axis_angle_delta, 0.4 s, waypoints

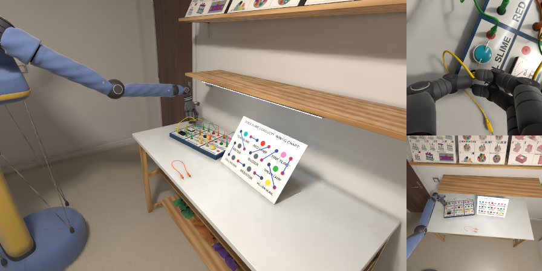R 1014 -620 61, 5 -27 -96, -98 -18 0, 0, tips 0 -15 159, 15 10 158, -15 7 158. Base. Camera -237 -1594 691, 74 52 -42, 58 -81 1

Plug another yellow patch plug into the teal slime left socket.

position: -0.4 0.3 -1.1; rotation: 0.96 0.28 -0.08 0.9; gripper: 0.0; thumb: 0.0 0.5 -0.3; index: 0.0 -0.3 -0.1; middle: 0.0 -0.1 0.0
base: 0.0 0.0 0.0
